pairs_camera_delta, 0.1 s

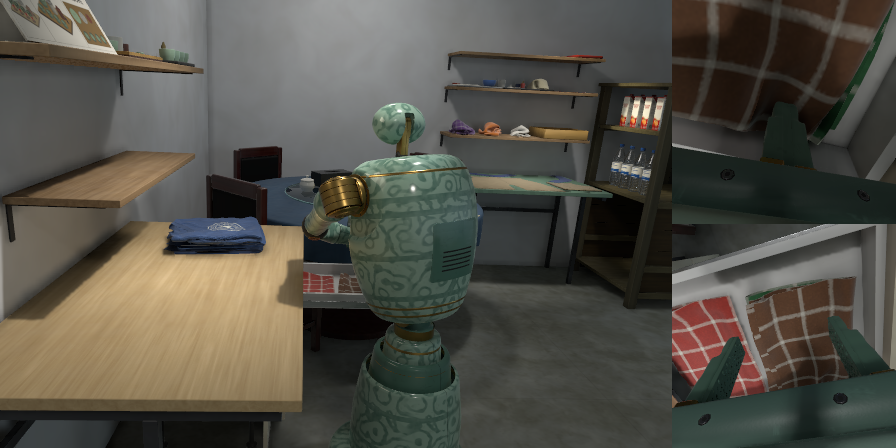R 95 86 2101, -10 96 26, 99 8 6, 80. L 143 270 1932, -12 96 26, 99 11 8, 0. Base. Camera 1397, 5 -96 -26

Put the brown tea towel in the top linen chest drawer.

R: position x=+0 y=+0 z=+0 | L: position x=-7 y=+1 z=-1 rotation rx=+0.0 ry=-0.1 rz=+0.0 | base forward=+0 left=+0 turn_left=+0.0
